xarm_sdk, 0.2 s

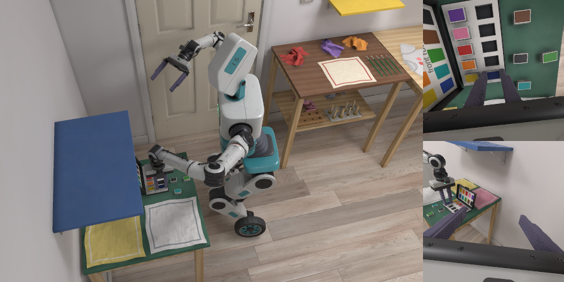R 434 -134 1081, 63 68 -38, 73 -68 0, 128. L 443 332 824, 0 0 -100, -98 -21 0, 31. Base. Camera 263 1407 2419, -4 -65 -76, -100 5 1
right.set_servo_cartesian([433.8, -134.3, 1081.3, 180.0, -67.9, 47.0])
right.set_gripper_position(850)
left.set_servo_cartesian([443.2, 331.5, 823.7, -179.9, 0.3, -78.1])
left.set_gripper_position(208)
base.move(0.0, 0.0, 0.0)

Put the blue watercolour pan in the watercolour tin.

right.set_servo_cartesian([434.1, -134.1, 1081.3, 180.0, -67.9, 47.0])
left.set_servo_cartesian([443.2, 331.6, 823.7, -180.2, -0.2, -78.1])
left.set_gripper_position(307)
